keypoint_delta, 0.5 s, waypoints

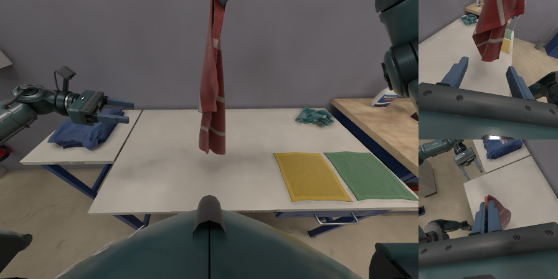R 30 -1 398, -70 70 11, 15 0 99, 3. L -256 252 365, 94 31 18, 19 0 -98, 71. Base. Head 0 46. Camera 1434, 0 72 70, 100 0 0

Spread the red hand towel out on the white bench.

R499500501501499504499499495 L501500499 B500500500 E500500
